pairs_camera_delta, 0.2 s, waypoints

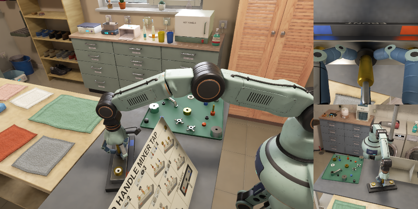R -157 206 880, 6 80 59, -45 55 -70, 33, tips 0 -25 132, 22 12 132, -20 12 132. Base. Camera 738, -5 -81 -59

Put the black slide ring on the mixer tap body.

position x=+0 y=+9 z=+6 rotation rx=+0.0 ry=-0.1 rz=+0.1 grip=-14 thumb thumb_x=+0 thumb_y=+1 thumb_z=-1 index index_x=-1 index_y=-1 index_z=-1 middle middle_x=+0 middle_y=-1 middle_z=+0 | base forward=+0 left=+0 turn_left=+0.0
